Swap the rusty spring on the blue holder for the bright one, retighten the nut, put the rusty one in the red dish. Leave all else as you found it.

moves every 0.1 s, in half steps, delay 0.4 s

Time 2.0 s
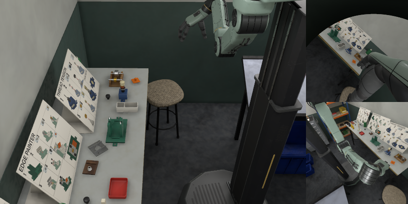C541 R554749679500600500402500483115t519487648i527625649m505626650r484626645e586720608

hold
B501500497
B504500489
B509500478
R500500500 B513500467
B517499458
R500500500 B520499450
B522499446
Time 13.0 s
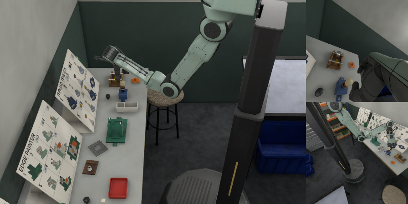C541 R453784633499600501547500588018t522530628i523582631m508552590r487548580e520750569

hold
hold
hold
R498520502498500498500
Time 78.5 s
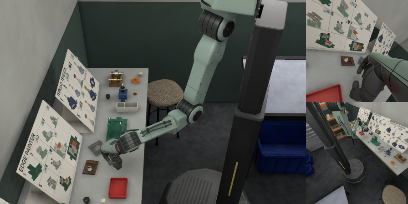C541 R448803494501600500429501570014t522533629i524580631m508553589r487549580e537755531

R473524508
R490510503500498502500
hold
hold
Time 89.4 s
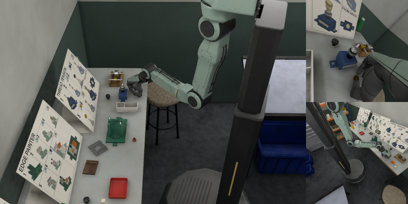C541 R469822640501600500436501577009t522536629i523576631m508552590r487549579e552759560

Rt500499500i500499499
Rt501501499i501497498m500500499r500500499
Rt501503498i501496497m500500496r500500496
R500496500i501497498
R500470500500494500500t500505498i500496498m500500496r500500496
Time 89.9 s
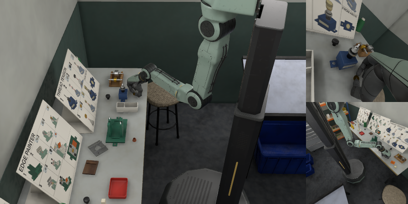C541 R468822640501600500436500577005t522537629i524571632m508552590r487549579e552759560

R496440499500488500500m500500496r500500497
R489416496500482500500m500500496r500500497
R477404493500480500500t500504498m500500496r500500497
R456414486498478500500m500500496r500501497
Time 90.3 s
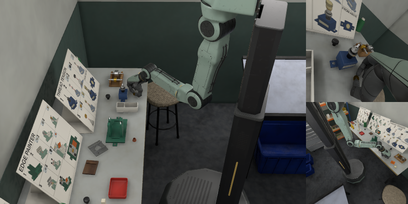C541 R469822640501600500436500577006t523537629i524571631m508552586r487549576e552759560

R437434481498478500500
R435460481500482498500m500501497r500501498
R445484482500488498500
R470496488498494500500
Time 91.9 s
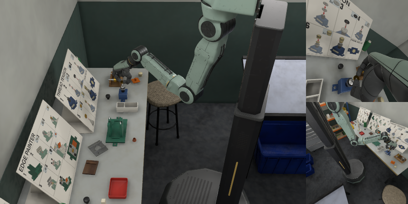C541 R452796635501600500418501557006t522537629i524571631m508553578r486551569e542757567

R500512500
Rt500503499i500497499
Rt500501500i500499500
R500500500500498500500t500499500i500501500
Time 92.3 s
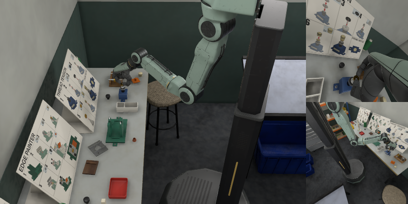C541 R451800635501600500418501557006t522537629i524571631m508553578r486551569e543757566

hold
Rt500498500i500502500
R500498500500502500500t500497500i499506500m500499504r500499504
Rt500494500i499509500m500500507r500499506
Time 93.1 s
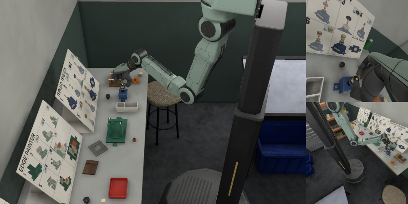C541 R451800635501600500418501557011t522534629i524575631m508553580r486550571e543757566

R503468504m500500502
R517470532i500501500
R529480562
R539490585
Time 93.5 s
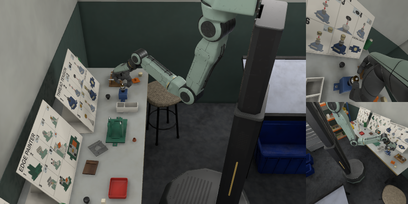C541 R451800635500600500418501557016t522531629i523581631m508552588r487549579e543757566

R544496595
R546500596
R546502596
R546504596502500500500
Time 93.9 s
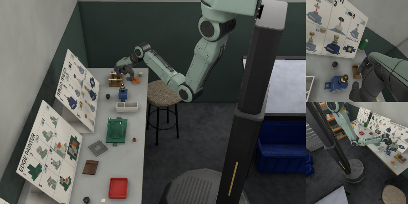C541 R456794644499600500418500557018t522530629i523582631m508552589r487549579e542757570

R544512597
R541528589
R538542577502500500500
R526548551
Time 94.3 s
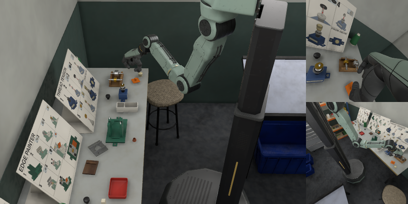C541 R466794666499600499418500557018t522530629i523582631m508552589r487549579e540754581

R512546525
R503530508
hold
hold
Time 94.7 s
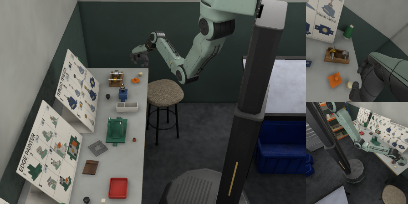C541 R475802685500600499418500557018t522530629i523582631m508552589r487549579e540749593

hold
hold
hold
hold
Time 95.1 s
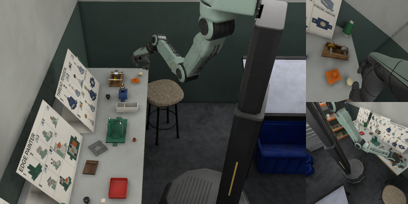C541 R476807686500600500418500557018t522530629i523582631m508552589r487549579e540748595

R498518500
R496538499
R498548498
R500550500
R500542500500500500500
R500532498t500502500i500498500
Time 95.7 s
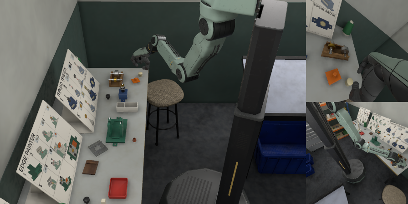C541 R476809687500600500418500557018t522530629i523582631m508552589r487549579e540748595

R500516500500498500500t500505500i500494500
R500504500
Ri501494500
R500500498500502500500t500502500i500497500
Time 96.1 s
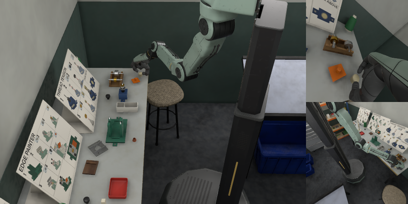C541 R475819686500600500418500557018t522530629i523582631m508552589r487549579e539747597

R500500500t500499499i500498498
Rt501501498i501496497m500500497r500500498
Rt501503498i501495497m500500496r500500496
hold
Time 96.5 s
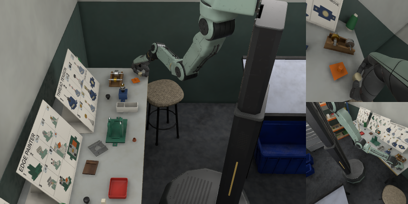C541 R475821686500600500417500556012t522534629i523577631m508552589r487549579e539746597

R500494498t500505499i501494499m500500496r500500497
R500470498m500500496r500500497
R497444494m500500496r500500497
R490426475m500500496r500500497
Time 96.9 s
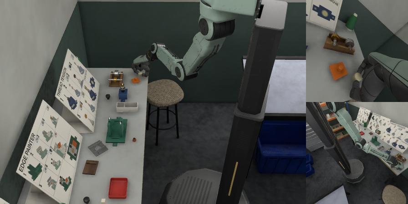C541 R475821686500600500418500557011t523534628i524575630m508553587r487549577e539746597

R481420456i501494497m500500496r500501497
R471430438
R464446422m500500497r500501497
R459462413
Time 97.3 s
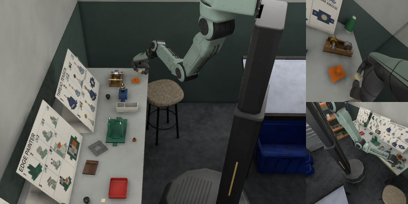C541 R475815686500600500418500557010t522535629i524575631m508553582r487549573e539747596

R456474409m500501498r499501498
R456484405
R458488405
R458494407r500501499
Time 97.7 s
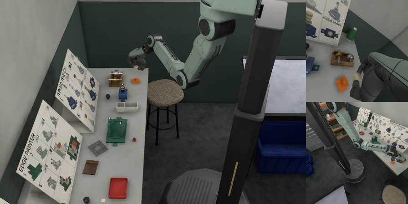C541 R469799673500600500418499557010t522535629i524575631m508553578r487550570e540752586

R459498411
R467500428
R476500449
R486500472
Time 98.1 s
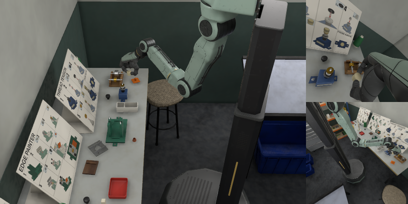C541 R460795652500600500418500557010t522535629i524575631m508554576r486551568e541755574

hold
R500500500
hold
hold
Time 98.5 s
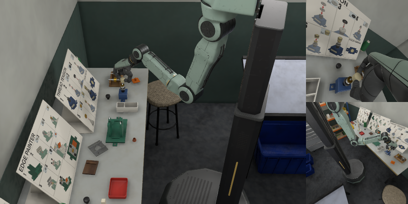C541 R452794636500600500418500557010t522535629i524575631m508554576r486552567e543757567

hold
hold
R502502500
R502506502
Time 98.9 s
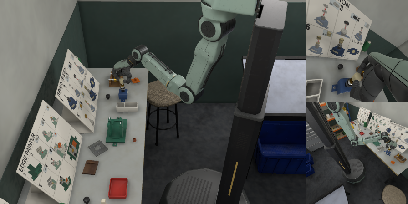C541 R452794635500600500418500557010t522535629i524575631m508554576r486552567e543757567

R502510502
R500512500
R500512500
R500512500
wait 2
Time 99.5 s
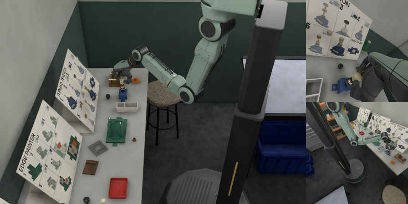C541 R452796635500600500418500557010t522535629i524575631m508554576r486552567e543757567

hold
R500502500500526500500
R502502500500552500500
R502502498500560500500
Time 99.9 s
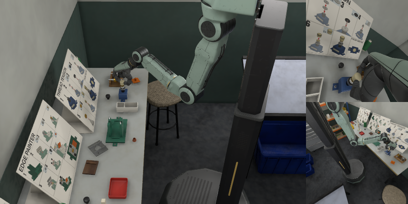C541 R452798635500600500418500557010t522535628i524575630m508554576r486552567e543757566

R502502498500560500500
R502502500500560498500
R502502498500562498500
R502502498502566498500
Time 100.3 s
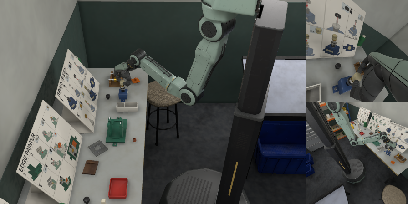C541 R452798635499600499435500576010t522535628i524575630m508554576r486552567e543757565

R502502498502568498500
R502502498500572500500
R500502498498576500500
R500502498498578498500
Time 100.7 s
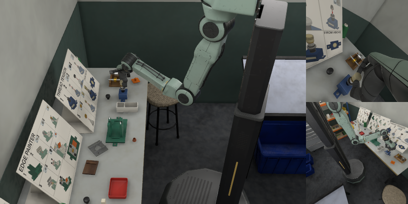C541 R453798634499600499477500597010t522535628i524575630m508554576r486552567e539757564

R499502496500580498500
R499502496500580498500
R500500498498572498500t500503499i500496499
R500500498498542498500t500501500i500499500
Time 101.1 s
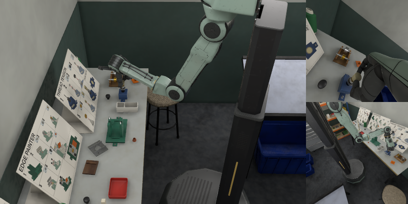C541 R453798634498600500534501594010t522535628i524575630m508554576r486552567e527753567

R498498500498504498500t500499500i500501500
R500498502498462500500
R500500502500430500500t500499500
R502500502500420500500t500499500i500501500
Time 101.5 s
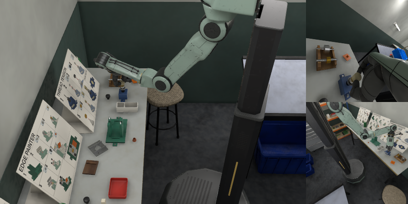C541 R453798633499600501578500562010t522535629i524575631m508554576r486552567e511744574

R501500504500418502500t500496500i500503500
R499500504500418502500i500503499
R499500504502418502500m500500501r500500501
R498498502503424504500t500501500m500499506r500498505
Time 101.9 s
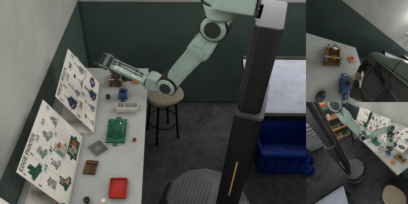C541 R453798633501600499553500585013t523534629i524577631m508554576r486552567e516748571

R500498502501430504500m500500507r501497508
R498498502500434502500m500500507r500497508
R498498502502436502500m500500507r500499507
R498498502500438502500m500499506
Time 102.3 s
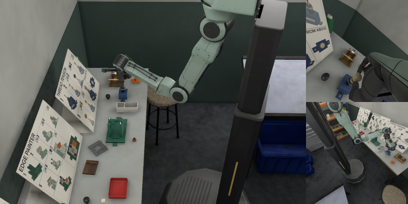C541 R453798634501600499494501600018t523530629i524580630m508554577r486552568e532755566

R498498502500440502500r500500503
R498498502501440504500i499501501m500500502
R498498502498442502500
R496498503498440502500
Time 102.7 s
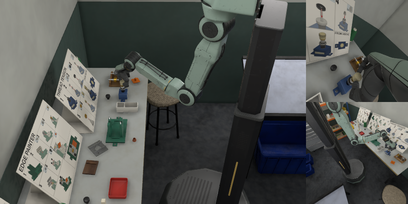C541 R452798634501600500447501585016t523532629i524580630m508553586r486548578e541757564

R496500503500438502500
R496500503500438502500
R498498500498436500500
R498498500498432500500
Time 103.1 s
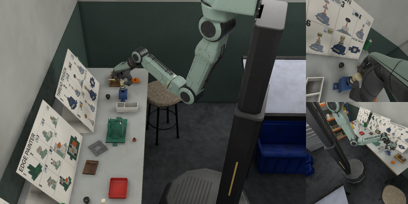C541 R452798635501600500415501552016t523532629i523581631m508552589r486548580e543757566

R496498501500426500500
R496498501500422500500
R496498499498420500500
R498498498498418498500
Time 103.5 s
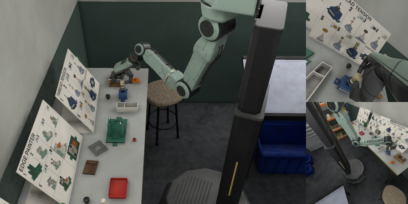C541 R451798635500600500400500505016t523532629i523581631m508553589r486548580e540755574

R498498498498414498500
R498498498498414498500
R497498496500414498500
R497498496500416500500
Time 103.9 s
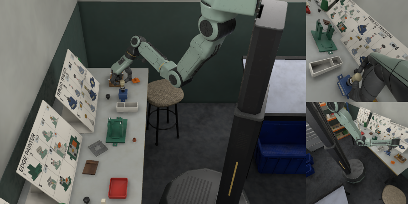C541 R451798634500600501415500447016t523532629i523581631m508553589r486548580e530749587

R499498496500418498500
R499498496500418498500
R499496496500422498500t499501500i500498500
R500496498502448498500t500505500i501495500
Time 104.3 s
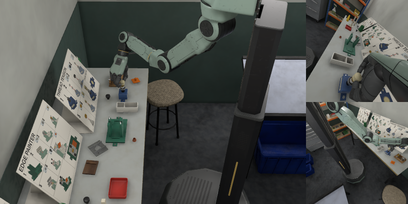C541 R450798634500600501466500406016t523532629i523581631m508553589r486548580e516736600

Ri501495500
Ri501495500
Rt500498500i500495500
Rt500499499i500498499
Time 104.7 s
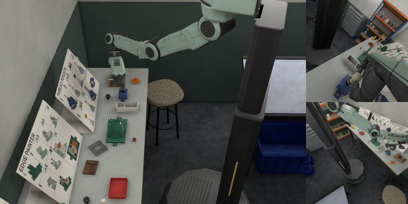C541 R450798633499600500524500403015t522532629i523580631m508553589r486548580e501721606

Rt500502498i500497498m500500498r500501498
Rt501506498i501495497m500500496r500500496
hold
Rt501506498i501494498m500500496r500500497
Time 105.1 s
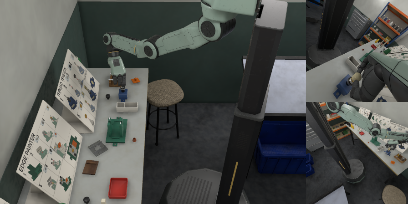C541 R451798633500600500527500404012t522533629i523576632m508553589r486548580e499719606

Rm500500496r500500497
Rm500500496r500500497
R502498500m500500496r500501497
Rm500500496r500501497
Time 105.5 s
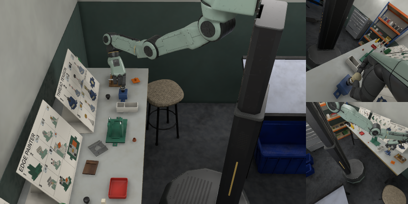C541 R450798633500600500527500404010t522535628i524575630m508553585r486548576e499719606

hold
Rm500500497r500501497
hold
R500498500500516500500m500501498r500501497
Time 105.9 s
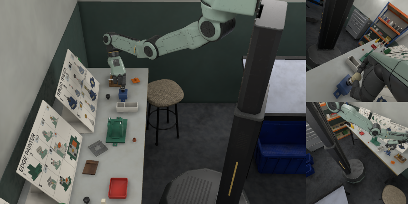C541 R451798633500600501527500404010t522535629i524575631m508553580r486549572e499719606

R500498500500550500500
R500498502500574502500
R500498502500580502500
R502498502498582502500
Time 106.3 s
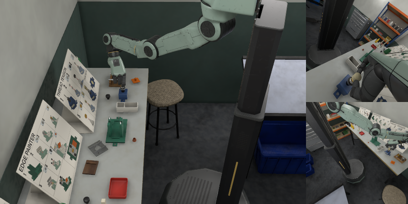C541 R450798633501600501526500403010t522535629i524575631m508553577r486550569e499719606

R502498502498584502500
R502498502500586500500
R502498502500588500500
R502498502500586502500
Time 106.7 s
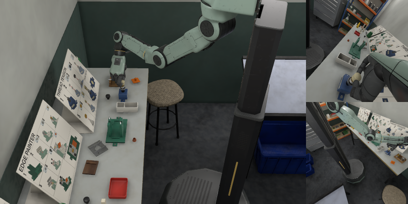C541 R450798634501600501471501404010t522535629i524575631m508554576r486551567e511731603

R502498500502584502500
R502498500502582502500
R502498500502578502500
R502498498502574502500
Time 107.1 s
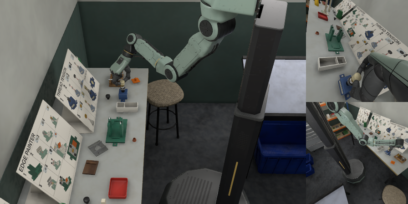C541 R451798635501600499418501442010t522535629i524575631m508554576r486551567e525744593

R502498498502570502500
R502498498502566500500
R502498498502564500500
R502498498502562500500
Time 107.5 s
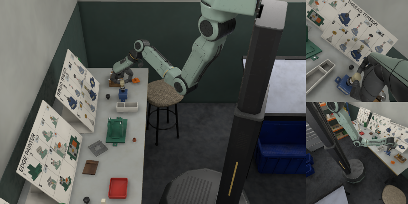C541 R451798635501600499400501500010t522535629i524575631m508554576r486551567e537753579

R502498498502560500500
R502498498502558500500
R502498498502558500500
R500498498502560500500
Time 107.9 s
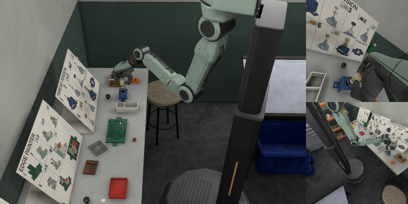C541 R452798635500600499413501549010t522535629i524576631m508554576r486551567e542757569

R499498496502560498500
R499498496502562498500
R500498498502566498500
R499498496502570498500
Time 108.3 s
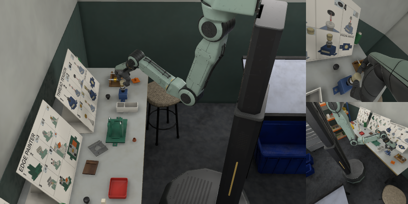C541 R453798635499600499444501583010t522535629i524575631m508554576r486551567e543757564

R499498496500574498500
R499498496500578498500
R497498496500580498500
R497498496500582498500
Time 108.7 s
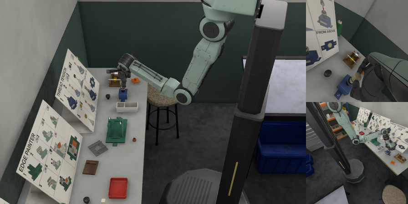C541 R453798634499600500490500600010t522535629i524575631m508554576r486551567e537756564

R497498496500582498500
R498496498499572496500t501503499i501496498r500501500
R498498500497540496500t500501500i500499500r500501500
R500498500498500498500t500499500i500501500r500499500
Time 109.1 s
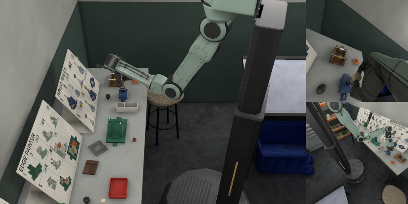C541 R453798633498600500548501587010t522535629i524575631m508554576r486551567e523751569

R500498502500458500500r500499500
R502500502500430500500t500499500i500501500
R502500502500420500500t500499500
R501500504500416500500t500496500i500503499
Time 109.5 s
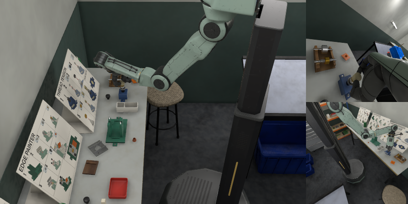C541 R452798633500600500579500561011t522535629i523576631m508554576r486551567e509743575

R501500504500418500500i500503499
R500500502502422502500t500498499i499503499m500500501r500500501
R500500502502426502500t500501500m500499506r500499506
R500500502500430502500i500501500m500498509
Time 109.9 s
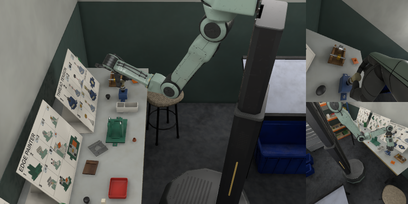C541 R453798633500600499538501593014t522533629i523578631m508554576r486550567e521750569

R498502502500434502500t500501500m500498509r500499507
R498502502500436502500m500500507r500499507
R498500502500440502500
R498500502500440502500m500501503
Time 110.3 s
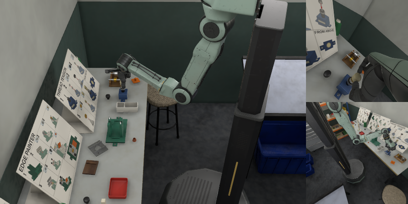C541 R453797634501600500480500598017t522531629i523581630m508553580r486550571e535756565

R498500500500440502500
R498500500498442502500r500500501
R498502502498440500500
R498502502500438500500
